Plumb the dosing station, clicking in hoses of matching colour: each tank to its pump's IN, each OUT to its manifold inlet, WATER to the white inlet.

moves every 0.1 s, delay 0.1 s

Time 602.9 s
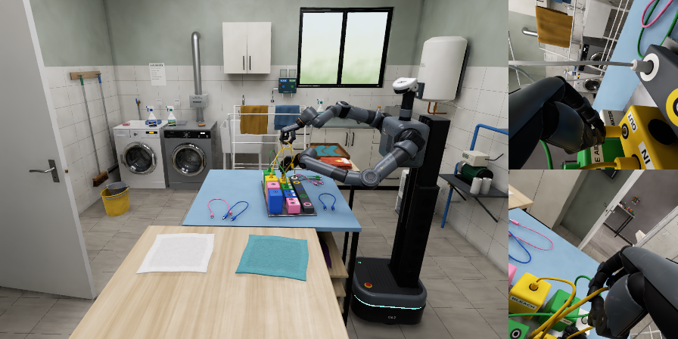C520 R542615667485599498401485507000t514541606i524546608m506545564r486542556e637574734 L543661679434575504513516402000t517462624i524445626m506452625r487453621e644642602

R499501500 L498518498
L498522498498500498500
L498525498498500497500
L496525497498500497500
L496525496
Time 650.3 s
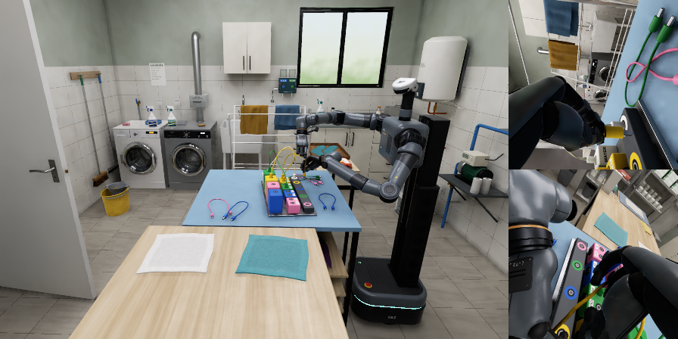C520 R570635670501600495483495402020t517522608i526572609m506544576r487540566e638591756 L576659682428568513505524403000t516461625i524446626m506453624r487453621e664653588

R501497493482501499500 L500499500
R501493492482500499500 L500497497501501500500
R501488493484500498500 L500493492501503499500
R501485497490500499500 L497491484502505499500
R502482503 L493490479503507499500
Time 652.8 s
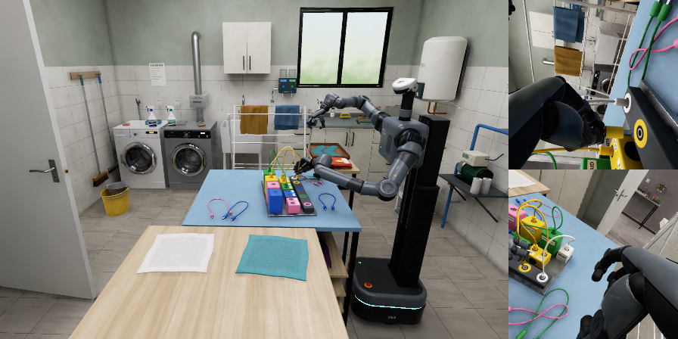C520 R596605730501598482400499492032t517513609i527579610m506544575r487540566e693571798 L565659673432569524494528404000t516461625i524446626m506453624r487453621e660650587

R503499507
hold
R500500500
hold
L500501501
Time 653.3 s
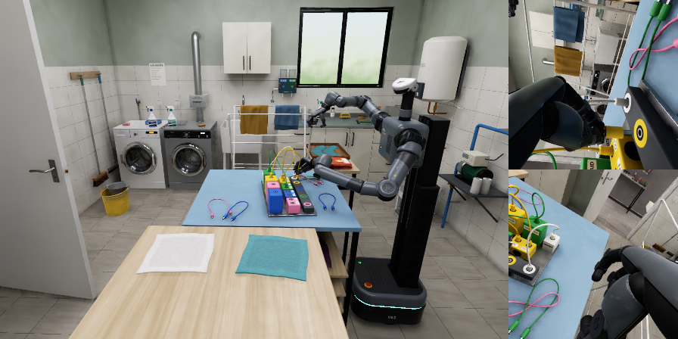C520 R599604737503599485400504506032t517513609i527579610m506544575r487540566e695571798 L565659673432569524494528404000t516461625i524446626m506453624r487453621e660650587

L499504503
R500500500 L497507504
L496508503
L497507503
R500500500500501500500 L499506502
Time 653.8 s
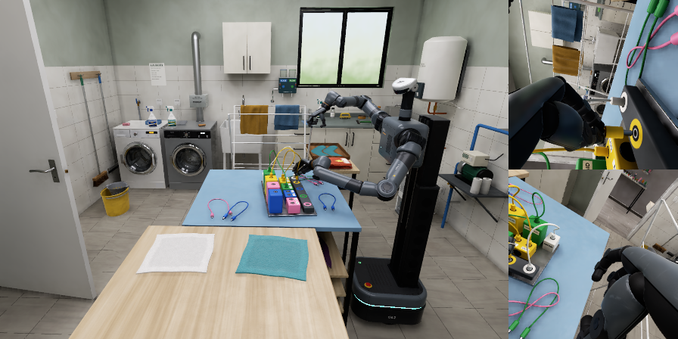C520 R599604737503599485400504506032t517513609i527579610m506544575r487540566e695571798 L563662674432569524494528404000t516461625i524446626m506453624r487453621e660651588

L500506500
L502507498
L503506498
L502504498
hold
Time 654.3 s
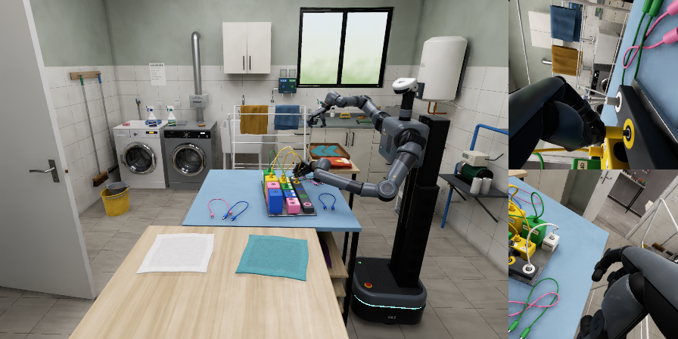C520 R599604737503599485400504507032t517513609i527579610m506544575r487540566e695571798 L564665674431568525494529404000t516461625i524446626m506453624r487453621e661652589

hold
L500504500
L500508500499500499500
L500512500
L499515500499500498500
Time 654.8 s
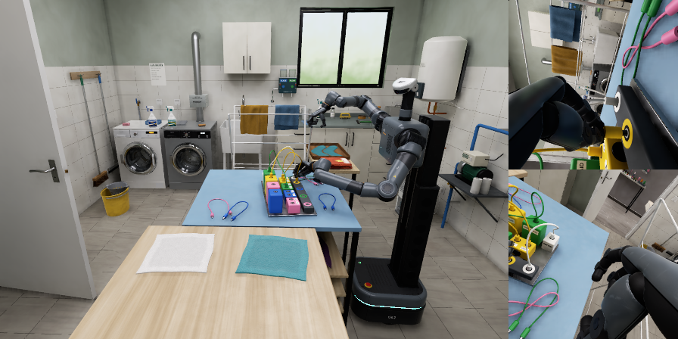C520 R599604737503599485400504507032t517513609i527579610m506544575r487540566e695571798 L564665674431568525494528404000t516461625i524446626m506453624r487453621e661652589

L499516499499500498500
L499519499498500498500
L498522498
L497523497497501497500
L497525497
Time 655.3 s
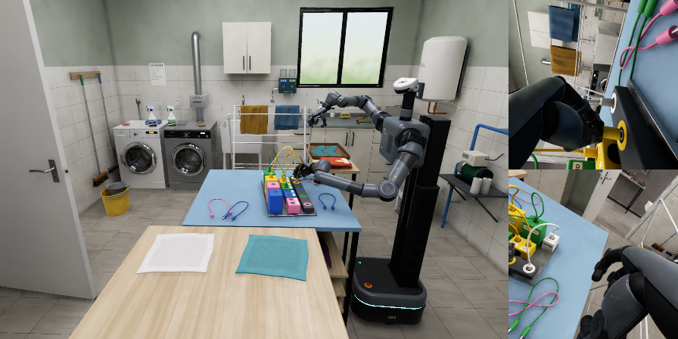C520 R600604737502599485400503507032t517513609i527579610m506544575r487540566e695571798 L564668675432569525494528404000t514458624i524444626m506451625r487453621e662653590

R495501499
hold
hold
hold
L498515498499500499500t504494498i499510497m500502498r500497500
L499509499500500500500t503505500i500499499m500492500r499488501
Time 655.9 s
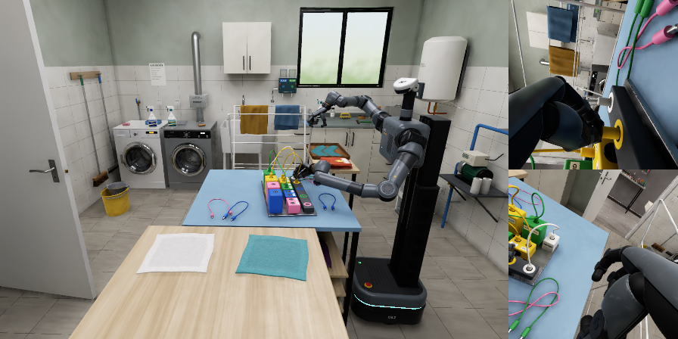C520 R600604737502599485400503507032t517513609i527579610m506544575r487540566e694571798 L564668675432569525493528404000t514458624i524444627m506450626r487453621e662653590

L499503499t503517500i501487499m500483500r498478500
L500497500t503521500i502482499m500479499r498478500
L501495500t503521500i502483497
R502499500 L501495501t501511499i501491498r499493499
R502500501 L502498500t500503500i500498499m500497500
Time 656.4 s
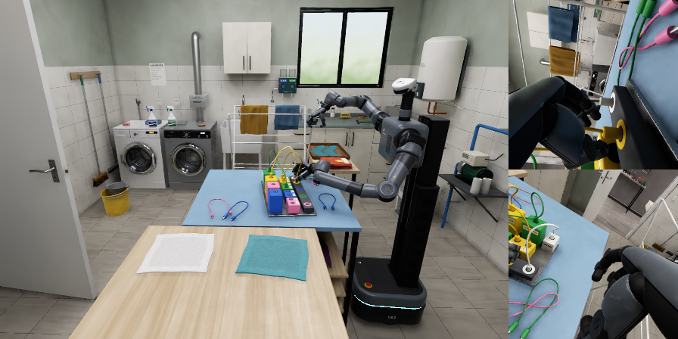C520 R598604737503599485400504507032t517513609i527579610m506544575r487540566e694571798 L564667675432569525493528404035t517479624i526427625m506429624r485428622e662653589

L504499500t500499500
L510500499
L515499499
L516496500
L514493500
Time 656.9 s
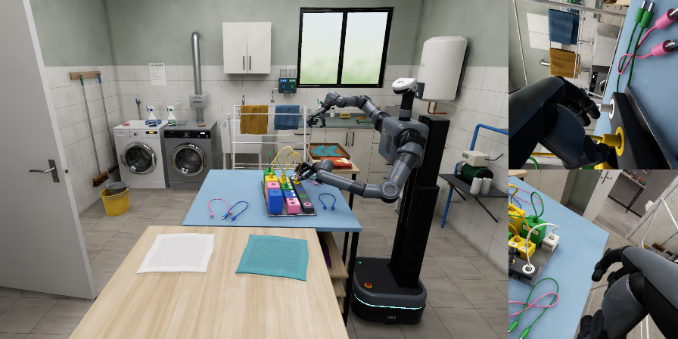C520 R599604737503599485400504507032t517513609i527579610m506544575r487540566e695571798 L569666675432569525493528404036t517480624i526427624m506427624r485427621e664653587

L519487499
R500500500 L526481499500501500500
L532475498
L533471497
L530469494
